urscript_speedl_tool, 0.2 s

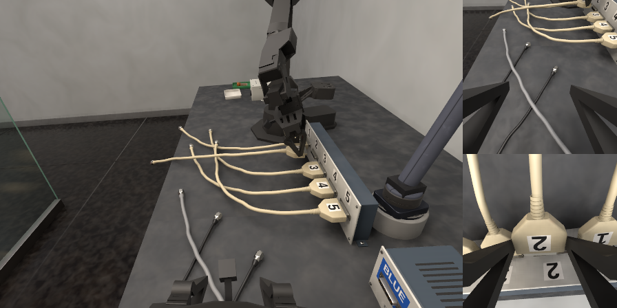R 146 330 557, 34 94 -2, 8 0 100, 52. L -21 299 179, -1 59 80, 100 6 -4, 66. Camera 414, -4 52 85, 100 8 0

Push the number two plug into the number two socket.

speedl(in_tool([-0.015, 0.046, 0.082, -0.08, 0.00, -0.27]), a=5) # right
rq_move(72) # right
speedl(in_tool([0.000, 0.000, 0.000, 0.00, 0.00, 0.00]), a=5) # left
rq_move(0) # left
